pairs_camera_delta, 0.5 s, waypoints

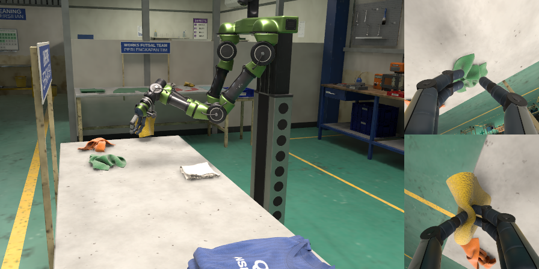R -360 -128 2526, -20 90 38, 71 40 -58, 4, tips 0 -14 144, 12 7 146, -12 6 145. L -350 -18 1986, -37 92 9, -31 -3 -95, 27, tips 0 22 146, 12 -22 146, -12 -22 147. Base. Camera 1441, 1 -97 -23

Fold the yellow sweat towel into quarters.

R: position x=+16 y=+36 z=-6 rotation rx=+5.7 ry=-2.7 rz=+5.4 grip=-4 thumb thumb_x=+0 thumb_y=+23 thumb_z=-12 index index_x=+0 index_y=-18 index_z=-9 middle middle_x=+0 middle_y=-18 middle_z=-9 | L: position x=+0 y=+0 z=+0 grip=-1 thumb thumb_x=+0 thumb_y=+0 thumb_z=+0 index index_x=+0 index_y=+0 index_z=+0 middle middle_x=+0 middle_y=+0 middle_z=+0 | base forward=+0 left=+0 turn_left=+0.0
